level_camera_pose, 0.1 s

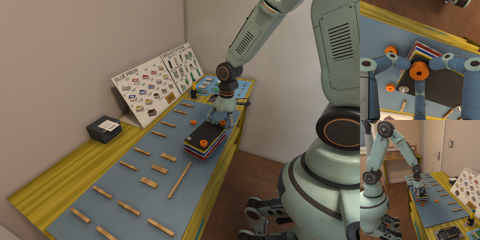R 170 481 630, -1 100 0, -64 0 -76, 34, tips 0 -25 132, 22 12 132, -22 12 132. Base. Camera 575, -3 58 82, 100 5 0
R543620408499600500436500424034t500500500i500500500m500500500 B500500500

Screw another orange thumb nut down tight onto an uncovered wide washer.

R543620408499600500477500403034
